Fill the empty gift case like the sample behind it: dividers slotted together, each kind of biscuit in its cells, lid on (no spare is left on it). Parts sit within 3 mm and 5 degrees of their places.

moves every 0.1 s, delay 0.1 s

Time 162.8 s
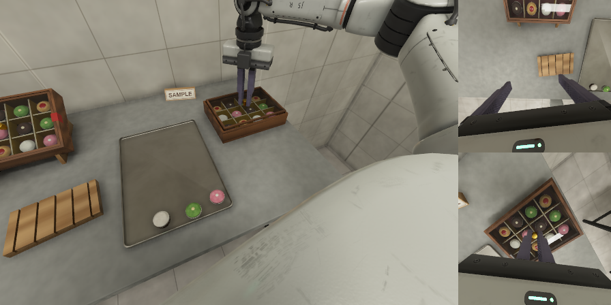C550 R512591381501600500594499466015e571523336 L382558279500600500583500555128e383504205 E467549

R500491499
R499495500
hold
hold
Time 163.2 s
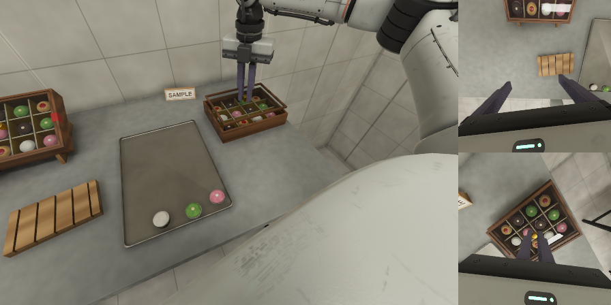C550 R511587381501600500594499466015e570522335 L382558279500600500583500555128e383504205 E467549

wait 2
R500504499499500501500
R500508499497500501500
R499509499497500501500
R499508499497500500500
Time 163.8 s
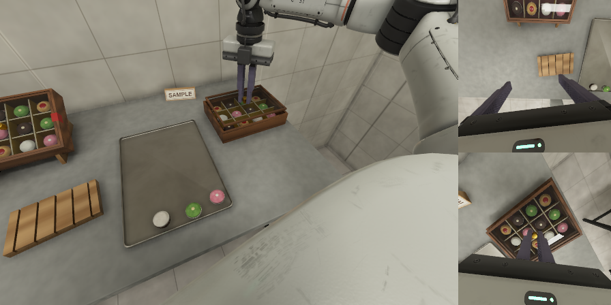C550 R511589381500600497594499466015e570523336 L382558279500600500583500555128e383504205 E467549

R500505500
R501502502
R501500503
R501500503
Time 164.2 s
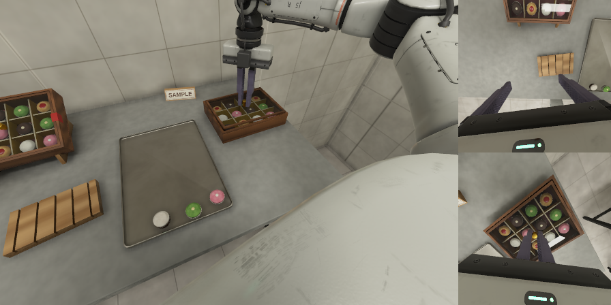C550 R511592381500600495594498466015e569524336 L382558279500600500583500555128e383504205 E467549

R500501502502500500500
R500503501503500500500
R500504500503500500500
R500504499503500499500
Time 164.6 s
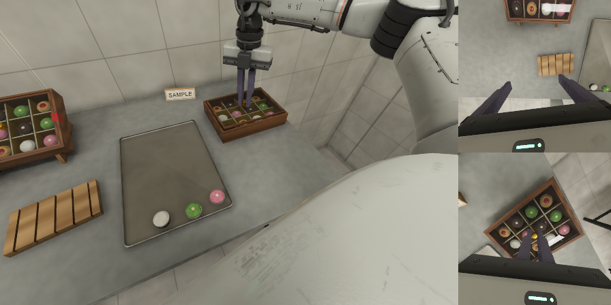C550 R511593382500600497594499466015e570524336 L382558279500600500583500555128e383504205 E467549

hold
hold
hold
hold
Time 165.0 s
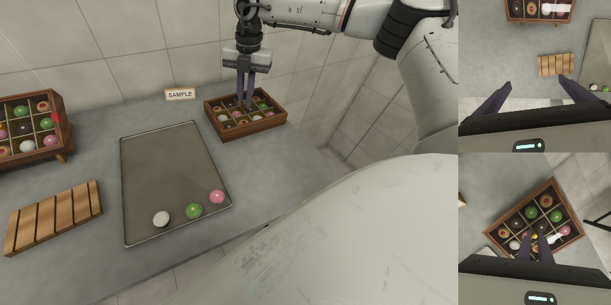C550 R511594381501600500594499466015e571524336 L382558279500600500583500555128e383504205 E467549

hold
R500500500500500500525
hold
hold
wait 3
